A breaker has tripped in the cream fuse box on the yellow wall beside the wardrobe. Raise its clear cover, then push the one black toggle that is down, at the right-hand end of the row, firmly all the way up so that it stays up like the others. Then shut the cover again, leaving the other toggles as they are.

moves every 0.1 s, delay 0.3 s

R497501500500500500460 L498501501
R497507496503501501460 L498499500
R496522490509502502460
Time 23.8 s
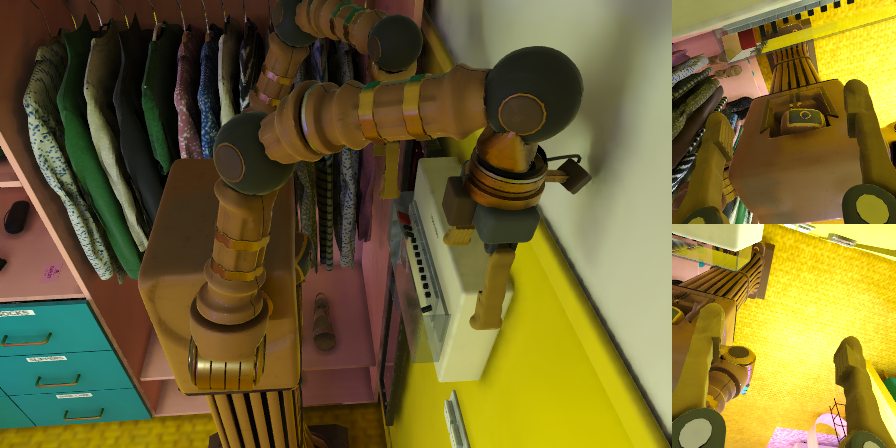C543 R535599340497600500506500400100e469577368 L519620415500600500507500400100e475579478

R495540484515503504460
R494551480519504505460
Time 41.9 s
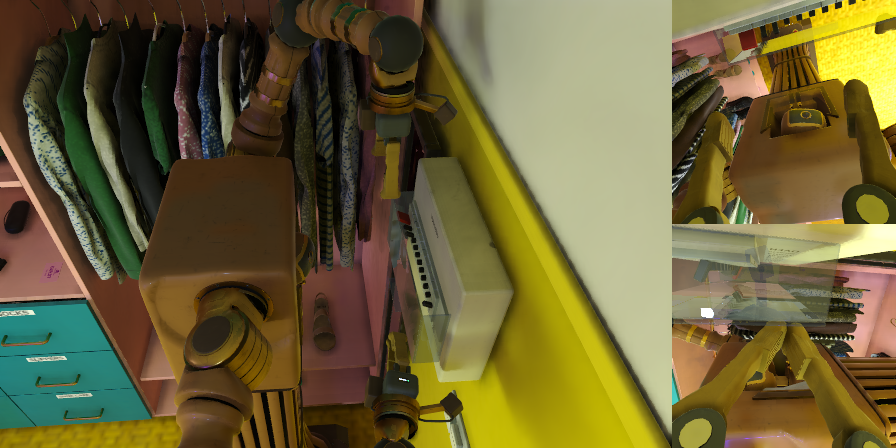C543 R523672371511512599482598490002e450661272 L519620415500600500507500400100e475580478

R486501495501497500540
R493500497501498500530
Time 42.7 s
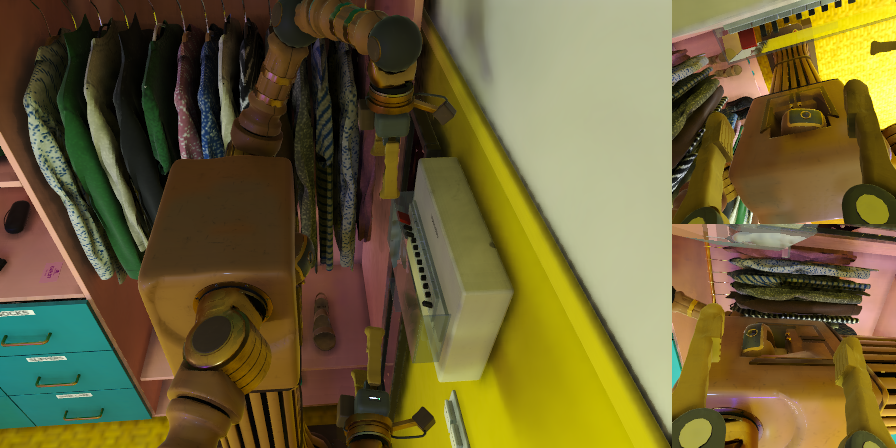C543 R512674366504509600483598492100e439665274 L519620415500600500507500400100e475580478

hold
hold
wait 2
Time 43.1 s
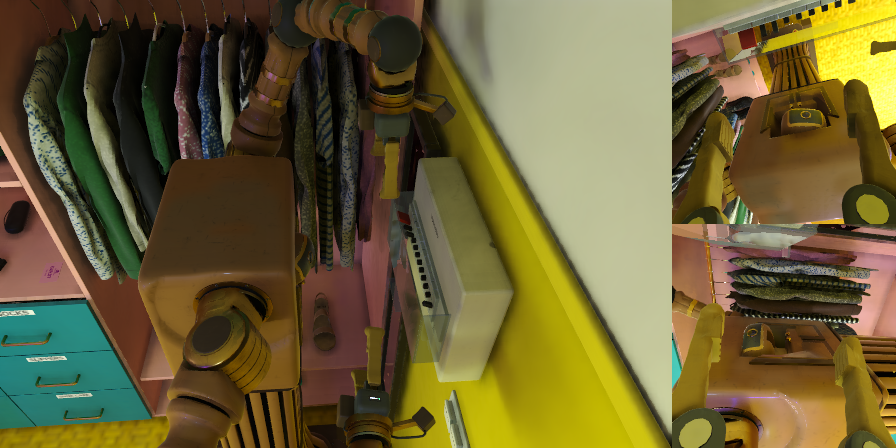C543 R512674366504509600483598492100e439665274 L519620415500600500507500400100e475580478

hold
hold
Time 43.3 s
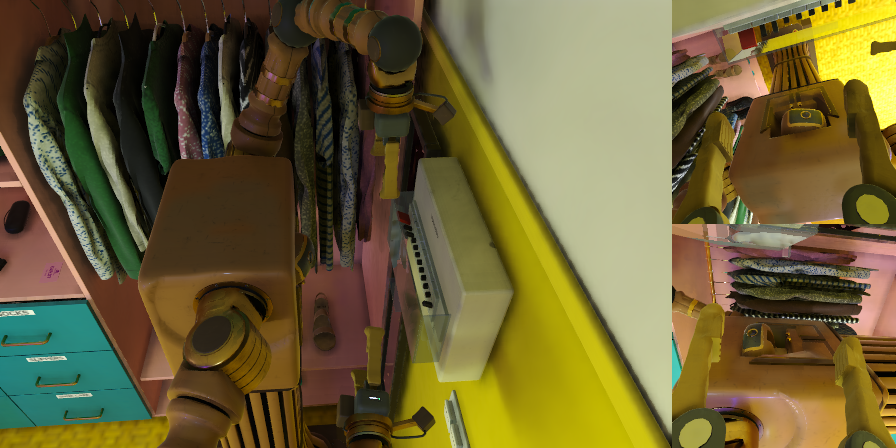C543 R511674366504509600483598492100e439665274 L519620415500600500507500400100e475580478

hold
hold
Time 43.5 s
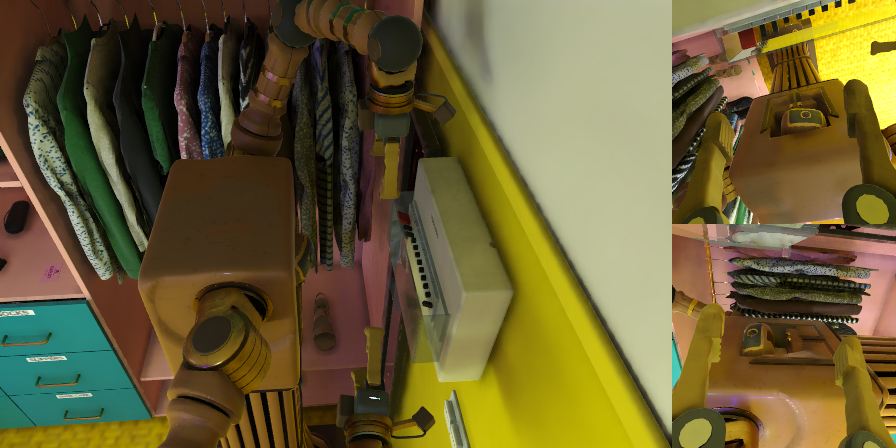C543 R511674366504509600483598492100e439665274 L519620415500600500507500400100e475580478

hold
hold
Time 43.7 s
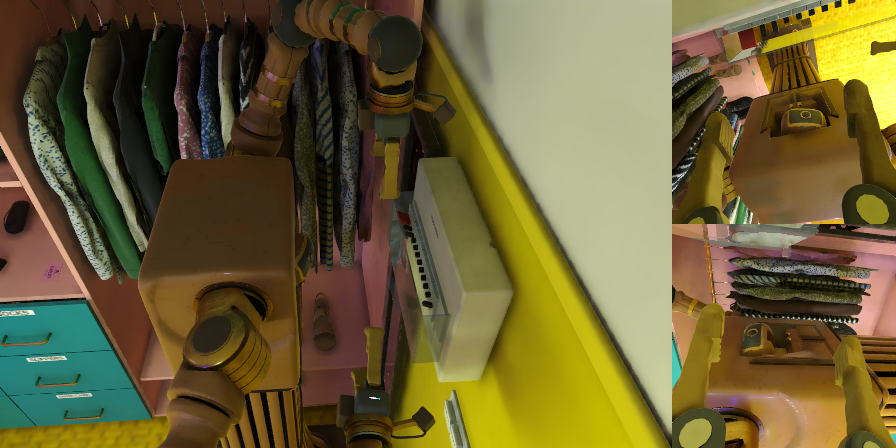C543 R511674366504509600483598492100e439665274 L519620415500600500507500400100e475580478

hold
hold
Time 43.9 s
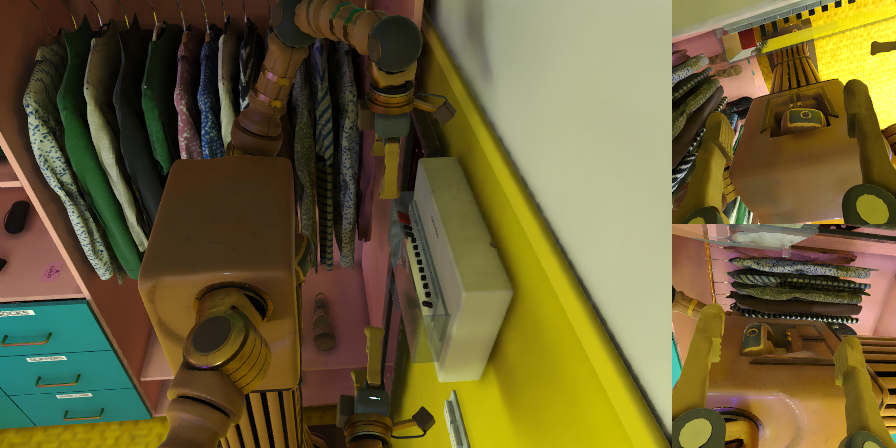C543 R511674366504509600483598492100e439665274 L519620415500600500507500400100e475580478

hold
hold
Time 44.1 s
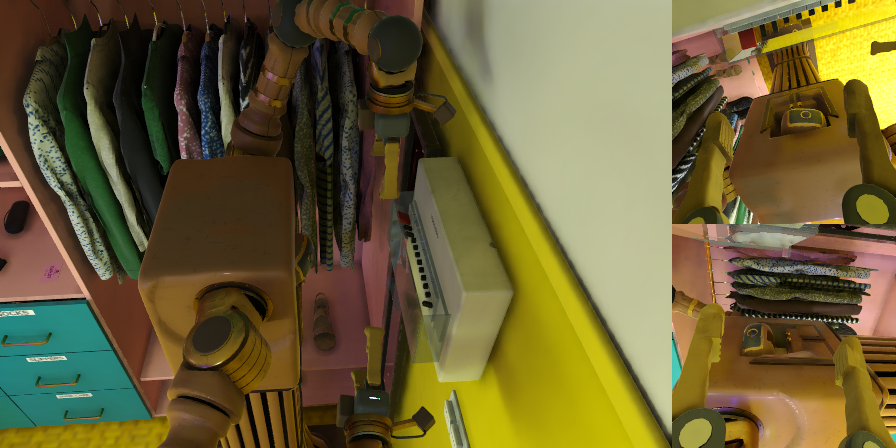C543 R511674366504509600483598492100e439665274 L519620415500600500507500400100e475580478

hold
hold
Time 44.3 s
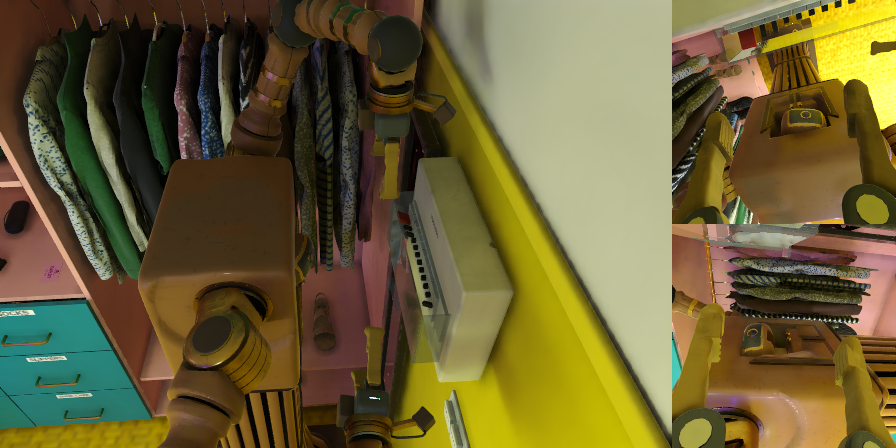C543 R511674366504509600483598492100e439665274 L519620415500600500507500400100e475580478

done
